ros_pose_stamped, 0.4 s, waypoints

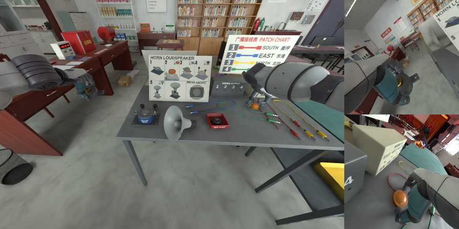R 939 -452 813, 0 0 -100, 13 -99 0, 39, tips 22 17 145, 22 100 147, 9 54 93. L 720 519 968, 32 16 -93, -89 -30 -36, 68, tips 22 -14 153, 30 -101 155, 6 -102 155. Base. Camera 251 12 1273, 74 11 -66, 14 -99 0
right_pose: {position: {x: 0.9394, y: -0.4516, z: 0.8126}, orientation: {x: 0.998, y: 0.064, z: 0.002, w: 0.001}}
right_gripper: {position: 0.0395}
right_thumb: {thumb_x: 0.0220, thumb_y: 0.0169, thumb_z: 0.1447}
right_index: {index_x: 0.0219, index_y: 0.0997, index_z: 0.1465}
right_middle: {middle_x: 0.0087, middle_y: 0.0539, middle_z: 0.0929}
left_pose: {position: {x: 0.7200, y: 0.5185, z: 0.9681}, orientation: {x: -0.801, y: 0.570, z: -0.086, w: 0.162}}
left_gripper: {position: 0.0677}
left_thumb: {thumb_x: 0.0215, thumb_y: -0.0136, thumb_z: 0.1533}
left_index: {index_x: 0.0301, index_y: -0.1014, index_z: 0.1548}
left_middle: {middle_x: 0.0056, middle_y: -0.1019, middle_z: 0.1548}
base: {forward: 0.0000, left: 0.0000, turn_left: 0.000}

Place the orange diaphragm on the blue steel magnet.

right_pose: {position: {x: 0.9393, y: -0.4516, z: 0.8017}, orientation: {x: 0.998, y: 0.065, z: 0.001, w: 0.002}}
right_gripper: {position: 0.0290}
right_thumb: {thumb_x: 0.0236, thumb_y: 0.0243, thumb_z: 0.1342}
right_index: {index_x: 0.0240, index_y: 0.0935, index_z: 0.1365}
right_middle: {middle_x: 0.0087, middle_y: 0.0540, middle_z: 0.0927}
left_pose: {position: {x: 0.7205, y: 0.5181, z: 0.9684}, orientation: {x: -0.801, y: 0.570, z: -0.085, w: 0.162}}
left_gripper: {position: 0.0522}
left_thumb: {thumb_x: 0.0233, thumb_y: -0.0357, thumb_z: 0.1513}
left_index: {index_x: 0.0295, index_y: -0.0865, index_z: 0.1535}
left_middle: {middle_x: 0.0064, middle_y: -0.0940, middle_z: 0.1536}
base: {forward: 0.0001, left: 0.0000, turn_left: 0.000}
